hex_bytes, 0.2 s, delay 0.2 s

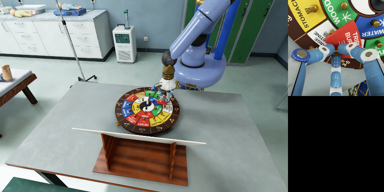R 112 579 642, 1 100 -1, -5 1 100, 7, tips 0 -11 146, 11 6 146, -9 5 146. Base. Camera 659, -2 65 76, 100 3 0

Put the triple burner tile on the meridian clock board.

A6D92A8037F77E3A03FFF800800800800800800800800800800800800
